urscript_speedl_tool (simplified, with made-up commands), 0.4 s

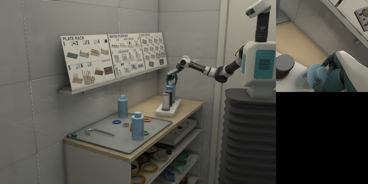R 278 451 2152, 1 100 0, -92 1 39, 26, tips 17 19 124, 15 77 126, 7 44 69, -10 40 61, -22 40 56. Base. Camera 654, 0 24 97, 100 0 0

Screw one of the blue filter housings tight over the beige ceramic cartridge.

speedl(in_tool([0.001, 0.003, 0.001, 0.00, 0.00, -1.09]), a=5)
rq_move(242)
set_thumb([0.000, 0.040, -0.008])
set_index([0.004, -0.035, -0.008])
set_middle([0.000, -0.001, 0.001])
set_ring([0.000, -0.001, 0.002])
set_little([0.000, -0.002, 0.000])
set_base([0.000, 0.000, 0.000])
